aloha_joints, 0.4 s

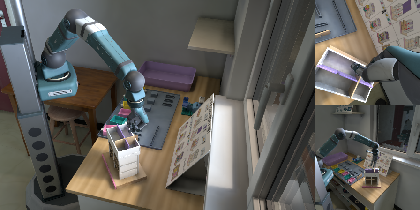R joints 64 40 80 56 -51, 294 -509 236, -56 7 -83, 80 -21 -56, 0, tips 50 49 116, 20 52 123, 5 40 64. Torso joints 656. Base. Camera 49 -1319 948, 34 75 -56, 92 -38 5
[1.110, 0.698, 1.390, 0.973, -0.898, 0.00, 0.050, 0.049, 0.116, 0.020, 0.052, 0.123, 0.005, 0.040, 0.064, 0.656, 0.000, 0.000, 0.000]

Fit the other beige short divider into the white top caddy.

[1.006, 0.617, 1.655, 0.784, -0.487, 0.00, 0.051, 0.049, 0.116, 0.020, 0.053, 0.123, 0.005, 0.040, 0.064, 0.656, 0.000, 0.000, 0.000]
